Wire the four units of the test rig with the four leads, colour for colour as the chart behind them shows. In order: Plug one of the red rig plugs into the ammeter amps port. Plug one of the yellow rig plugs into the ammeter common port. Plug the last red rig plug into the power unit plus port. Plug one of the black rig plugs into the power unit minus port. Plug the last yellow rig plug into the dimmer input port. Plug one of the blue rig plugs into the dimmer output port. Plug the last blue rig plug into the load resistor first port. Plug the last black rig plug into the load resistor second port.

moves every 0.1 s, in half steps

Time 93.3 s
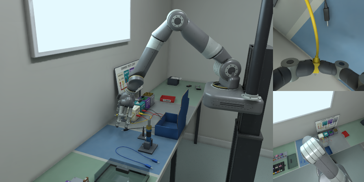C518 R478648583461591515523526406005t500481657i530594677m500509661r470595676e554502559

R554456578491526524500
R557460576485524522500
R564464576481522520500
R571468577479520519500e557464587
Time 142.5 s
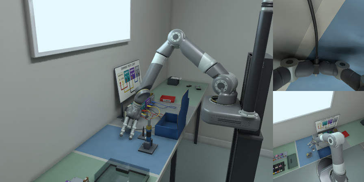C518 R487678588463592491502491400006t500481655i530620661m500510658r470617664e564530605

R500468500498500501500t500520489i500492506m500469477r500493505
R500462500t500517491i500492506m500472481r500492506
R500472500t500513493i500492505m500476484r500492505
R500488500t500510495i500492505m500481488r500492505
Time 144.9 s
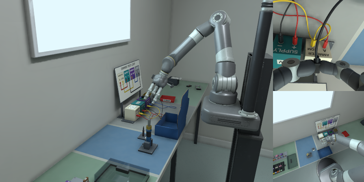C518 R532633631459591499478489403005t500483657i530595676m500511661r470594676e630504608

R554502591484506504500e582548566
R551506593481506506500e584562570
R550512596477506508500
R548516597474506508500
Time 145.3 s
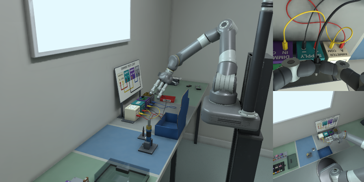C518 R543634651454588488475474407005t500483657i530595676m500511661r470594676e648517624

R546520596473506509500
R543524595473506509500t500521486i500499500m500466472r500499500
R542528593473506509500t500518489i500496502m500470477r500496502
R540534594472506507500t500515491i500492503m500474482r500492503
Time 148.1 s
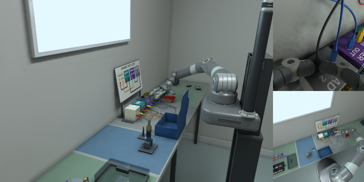C518 R545668705440569459470433432005t500482657i530594676m500511661r470594676e636582656

R487500505t500520487m500467474
R483500507t500522486m500464471
R483502507
R485502506
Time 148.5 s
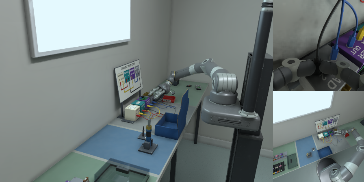C518 R544667705440569459470433432005t500483657i530595676m500511661r470595676e634583657

R481502506m500464470
R477500508
hold
hold
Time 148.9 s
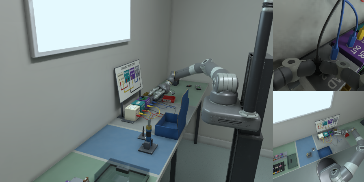C518 R544667705440569459470433432005t500483657i530595676m500511661r470595676e634583657

R479502507
hold
R481502506
R490502503
R501502497
R502502496
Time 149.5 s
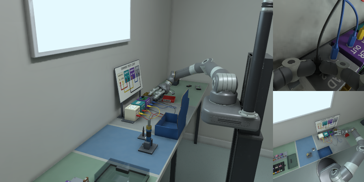C518 R544667705440569459470433432005t500483657i530595676m500511661r470595676e635582657

hold
hold
R499502498
hold
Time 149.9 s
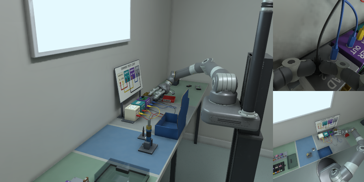C518 R544667705440569459470433432005t500483657i530595676m500511661r470595676e635582657

hold
R489502501
R482502505
R479502507
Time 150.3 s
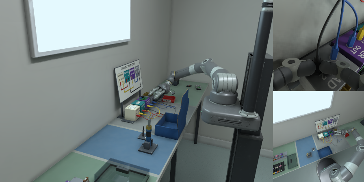C518 R544667705440569459469433432005t500483657i530595676m500511661r470595676e634583657

R475502509
R474502510
R472502511
R474504508
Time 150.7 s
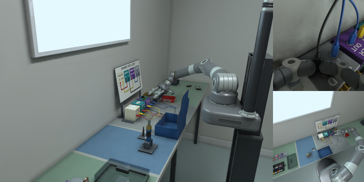C518 R543667706440569459469433432005t500483657i530595676m500511661r470595676e632584657

hold
hold
R492506498
R500506493
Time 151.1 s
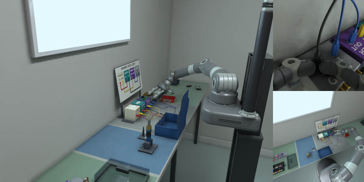C518 R542667707440569459470433432005t500483657i530595676m500511661r470595676e632583657

R500506493
hold
R498506492
R500506493
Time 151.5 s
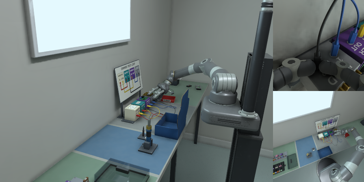C518 R542667707440569460470433432005t500483657i530595676m500511661r470595676e633583657

Rt500517490m500471479
R500506493t500506497m500489494
Rt500499500m500501500
Rt500498500m500502500
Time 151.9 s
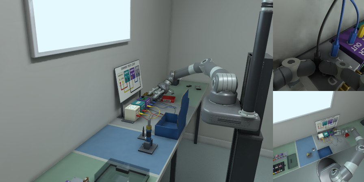C518 R543667706440569459470433432006t500483657i530595676m500511661r470595676e633583657

R499506494t500496500m500504500
Rt500495500m500504500
Rt500490500i500515492m500512499r500515492
Rt500490501i500517491m500510499r500517491
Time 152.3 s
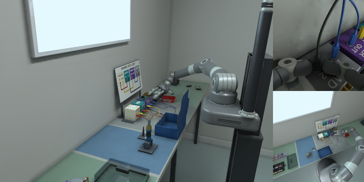C518 R542668706440569459470433432020t500476657i530601673m500519661r470601673e633583657

Rt500495501i500520488m500507499r500521487
Rt500501501i500516489m500502500r500516489
Ri500513490r500513490
Ri500509492m500499500r500509493
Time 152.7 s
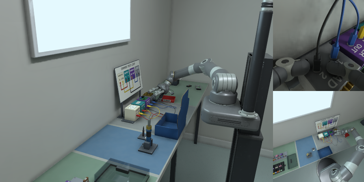C518 R542668706440569459470433432026t500474658i530620661m500523660r470621660e633583657

Ri500505495
hold
Ri500502499r500501499
R502496499t500499500m500501500
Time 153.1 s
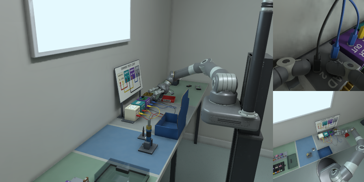C518 R543668706440569459470433432024t500475658i530625656m500523660r470624657e633583657

R513482502502498499500
R523464500506496499500
R524448486514490497500
R518444467519482494500
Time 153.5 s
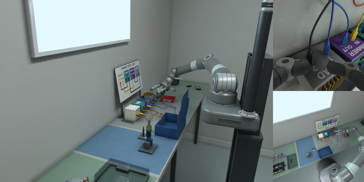C518 R547659704443573461472439426026t500474658i530625657m500523660r470625657e637575656

R507452452525478491500
R497466446527476491500e520424479
R490474441525474491500e507434480
R487478441524472489500
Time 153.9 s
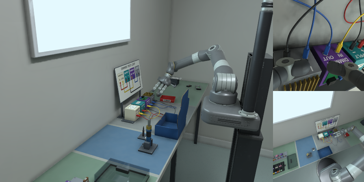C518 R546652692456583467484457411026t500474658i530625657m500524660r470625657e642558651

R482480437524472489500
R483484434522472490500
R485486430523470492500
R488486426521468493500
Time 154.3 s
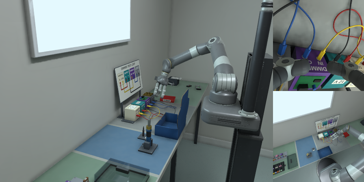C518 R543649677468591475502475403026t500474658i530625657m500524660r470625657e639543645

R488486419518468492500
R490486414519468494500
R493488407519468496500
R500488403519468496500
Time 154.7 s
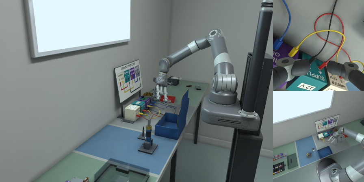C518 R542647658477596483525489404026t500474658i530625657m500524660r470625657e635530638

R501490398516468500500e499450462
R503492392515466503500e503454461
R508494394514466504500e501454458
R510494393514466504500e497456455
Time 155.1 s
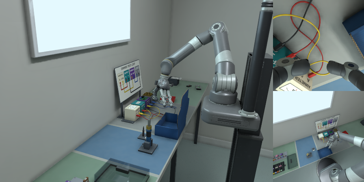C518 R543645635479597489549501413026t500474658i530625657m500524660r470625657e635519628

R510494397513466502500e496464461
R511496406509464499500e491472468
R509498419505464497500
R508498433501464495500
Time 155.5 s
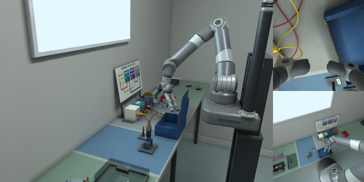C518 R545644615482598491571507430026t500474658i530625657m500524660r470625657e633512620

R506500450498462492500
R506502467495464491500
R505510476491464489500
R505520481491466489500
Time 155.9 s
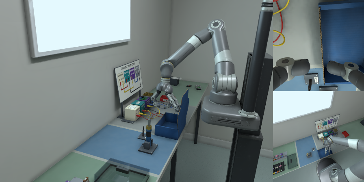C518 R547646608493598484588499452026t500474658i530625657m500524660r470625657e630515625

R505534485493476492500
R504540491495486496500
R501528495496492498500
hold
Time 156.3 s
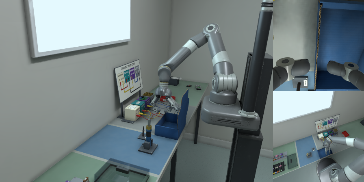C518 R548652606498598480592494462026t500474658i530625657m500524660r470625657e625522631

hold
hold
hold
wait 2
R498500501
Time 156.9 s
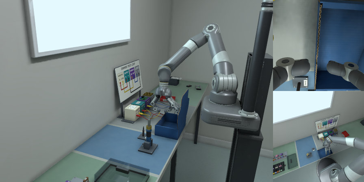C518 R548652606497598480592495462026t500474658i530625657m500524660r470625657e625522631

hold
hold
hold
R501522502
R500546504
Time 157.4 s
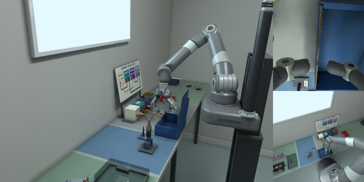C518 R548654606498598480592495462026t500474658i530625657m500524660r470625657e624523632

R499556505
R501552502
R506546499
R507538496
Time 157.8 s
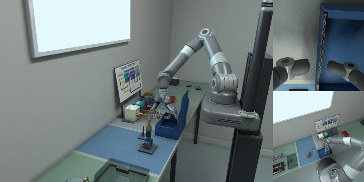C518 R548666607498598480592494462026t500474658i530625657m500524660r470625657e619529636

R503520498
R502506499
hold
Rt500505500m500495500
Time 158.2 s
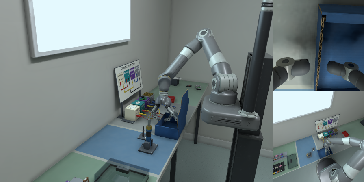C518 R549668606497598480592494462026t500474658i530625657m500524660r470625657e617530637

hold
Rt500505500m500495500
Rt500504500m500495500
Rt500503500m500495500
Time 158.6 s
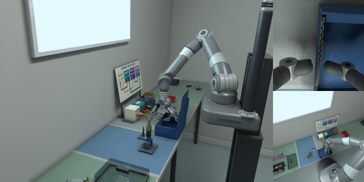C518 R549668606497598480592495462016t500479658i530625657m500518660r470625657e617530637

Rt500503500m500495500
Rt500503500m500495500
Rt500504500m500495500
Rt500504500m500495500
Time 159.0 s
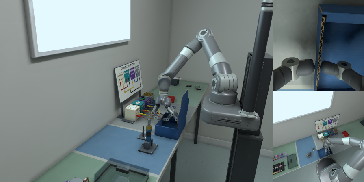C518 R549668606497598480592495462007t500482658i530625657m500512660r470625657e617530637

Rt500505500m500495500
Rt500505500m500496500
Rt500505500m500499500
Rt500503497m500493496r500499501
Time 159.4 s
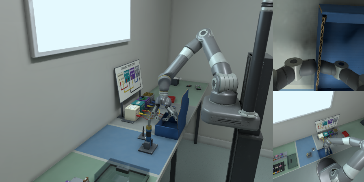C518 R548668606497598480592495462000t500486659i530625657m500509661r470625657e617530637

Rt500511491i500496503m500479485r500495504
Rt500519485i500493506m500468474r500493506
Rt500521484i500492507m500467472r500493506
Rt500521485i500492506m500467473r500492506
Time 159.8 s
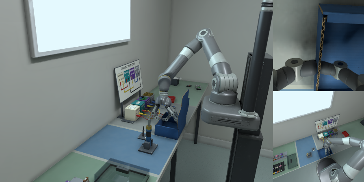C518 R548668606497598480592495462000t500487657i530619662m500507659r470619662e617530637

R502498503500506500500i500492506r500492506
R508498509500516500500i500492506r500492506
R512500514500526500500i500492505r500492505
R517500518500534500500i500492505r500492505
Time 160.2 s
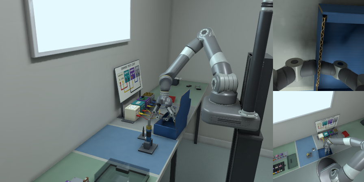C518 R550668608495598480587495452000t500487657i530610669m500507659r470610669e619528636

R518500520500536500500i500496502
R518500520500536500500i500495503r500493504
R517500518500538500500
R517500518500538500500i500495503e515484487
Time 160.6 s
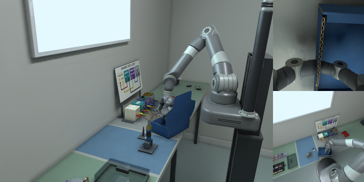C518 R554668612490598483570495429000t500487657i530603673m500507659r470602673e623524633

R517500518500536500500r500497501e514484488
R518498520500536500500e510482485
R519498517500538500500r500498501e508482482
R518500515500538500500r500496501
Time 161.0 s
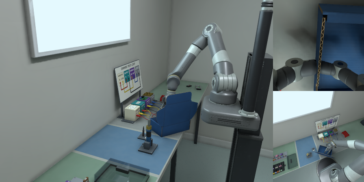C518 R557668616485598486547495412000t500487657i530600674m500507659r470598675e626521630

R516500516502536499500
R517500513500536500500
R516500512500536500500
R519498512500536500500
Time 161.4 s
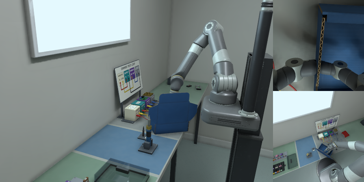C518 R561668620482598491521495402000t500487657i530600674m500507659r470595676e625516625

R518500511499536498500
R517500509499536498500
R514500508500536500500
R511500507502538499500
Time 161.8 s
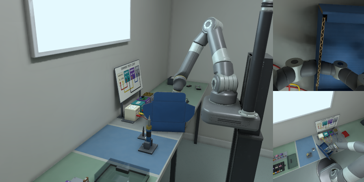C518 R565668622480598496493494400000t500487657i530600674m500507659r470595676e621512620

R508498507502536499500
R505498509500536500500
R505500509500532500500
R502500508500526500500
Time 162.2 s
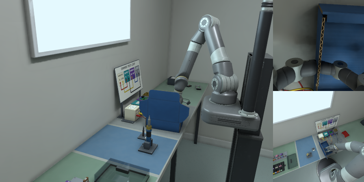C518 R566668624480598502466495406000t500487657i530600674m500507659r470595676e613508613

R499500503500516500500
hold
hold
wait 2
Rt500511493m500481488
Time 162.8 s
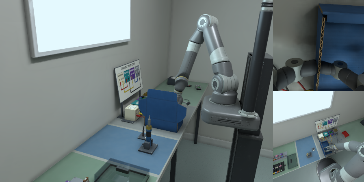C518 R566668624480598503460495409000t500487657i530600674m500507659r470595676e610507611

Rt500499500m500499500
Rt500498500m500501500
Rt500497500m500502500
Rt500497499m500503499
Rt500492500i500507496m500510499r500509496
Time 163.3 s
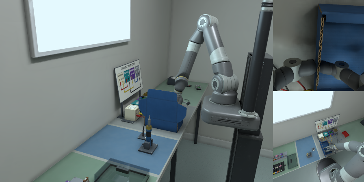C518 R566668624480598503460495409002t500484658i530600674m500510660r470595676e610507611

Rt500488500i500514491m500516499r500516492
Rt500492501i500518487m500512501r500521488
Ri500516488m500506501r500519488
Ri500512491r500514489
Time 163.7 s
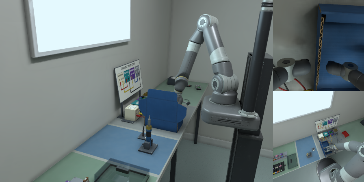C518 R566668624480598503460495409024t500475658i530616664m500523660r470615665e610507611

Ri500508494r500509493
Rr500504496
Rr500505496
Rr500504496
